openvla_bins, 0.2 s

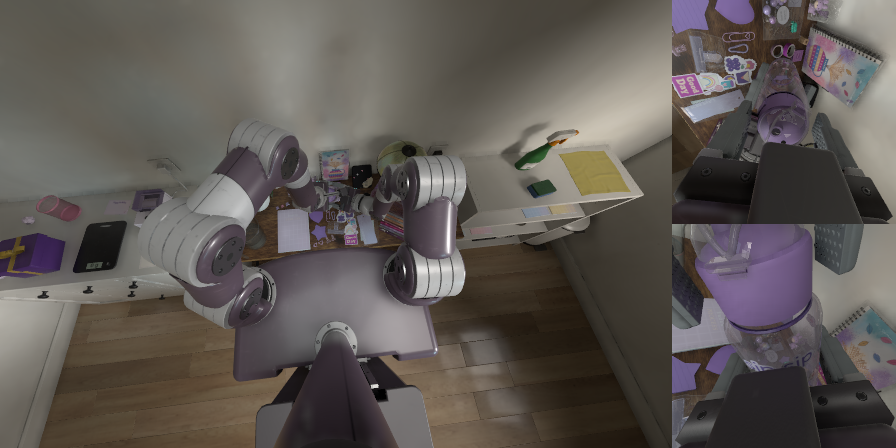R -25 -128 928, -82 -33 46, 25 -94 -24, 71. L -31 -109 837, 23 -18 96, -1 -98 -18, 74. Camera 1736, 0 -37 -93

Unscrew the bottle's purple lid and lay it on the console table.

128 128 128 128 128 128 165 128 128 128 145 113 203 200
